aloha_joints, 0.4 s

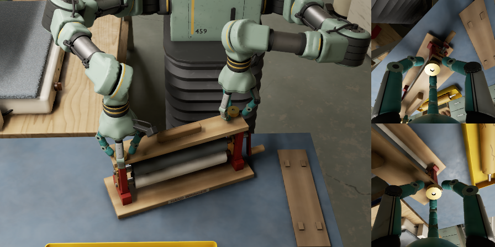R joints 114 34 -115 75 -101 103 -121, 583 -259 194, 0 0 -100, 57 -82 0, 42, tips 0 -29 146, 25 14 146, -26 15 147. L joints 99 19 -81 108 -120 122 130, 423 33 194, 0 0 -100, 14 99 0, 43, tips 0 29 147, 26 -15 146, -26 -15 146. Torso joints 401. Base. Camera 1491 -125 1148, -73 2 -68, 2 100 1
[1.730, 0.337, -1.416, 1.888, -2.094, 2.122, 2.277, 0.30, 0.000, 0.029, 0.147, 0.026, -0.015, 0.146, -0.026, -0.015, 0.146, 1.993, 0.592, -2.001, 1.312, -1.756, 1.799, -2.111, 0.30, 0.000, -0.029, 0.146, 0.025, 0.014, 0.146, -0.026, 0.015, 0.147, 0.401, 0.000, 0.000, 0.000]

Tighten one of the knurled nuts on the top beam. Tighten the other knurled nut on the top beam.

[1.659, 0.322, -1.319, 1.887, -2.226, 2.271, 2.945, 0.22, 0.000, 0.022, 0.146, 0.021, -0.012, 0.146, -0.020, -0.012, 0.146, 2.011, 0.585, -2.032, 1.308, -1.722, 1.782, -2.857, 0.19, 0.000, -0.020, 0.147, 0.018, 0.011, 0.146, -0.018, 0.010, 0.147, 0.399, 0.000, 0.000, 0.000]
